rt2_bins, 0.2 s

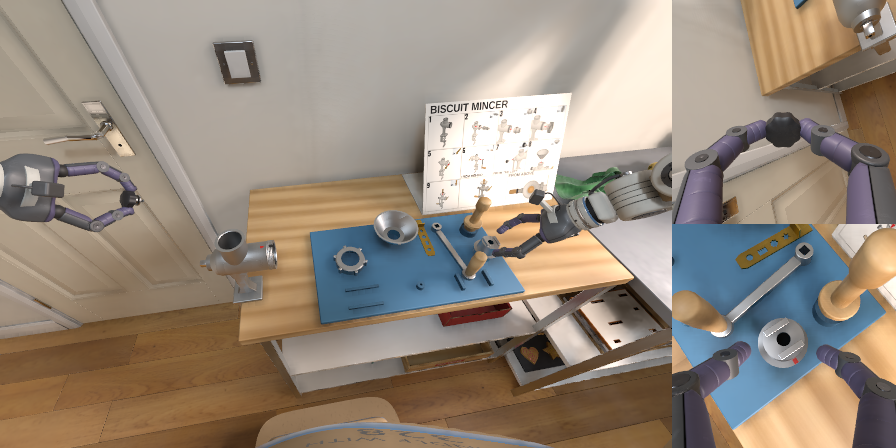R 420 -459 80, 33 42 -85, 79 -62 0, 58, tips 0 -38 146, 0 37 147. L 497 298 255, 49 -50 -72, -74 20 -64, 23, tips 0 19 145, 0 -20 146. Base. Head -9 49. Camera 98 -13 583, 65 -10 -75, -16 -99 0

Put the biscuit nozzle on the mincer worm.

0 132 134 116 128 128 128 158 128 132 128 128 124 128 128 128 128 128 128 128 239 128 128 128 128 128 128 128 128 128 128 128
